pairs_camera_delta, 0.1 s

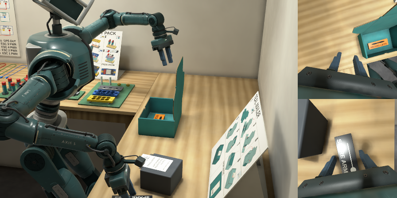R -55 320 1219, 35 86 36, 0 39 -92, 70. L 91 -181 1868, 27 94 23, -63 35 -70, 37. Base. Camera 779, 0 -92 -38

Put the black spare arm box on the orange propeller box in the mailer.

R: position x=+0 y=+0 z=+0 grip=-3 | L: position x=+0 y=+0 z=+0 | base forward=+0 left=+0 turn_left=+0.0
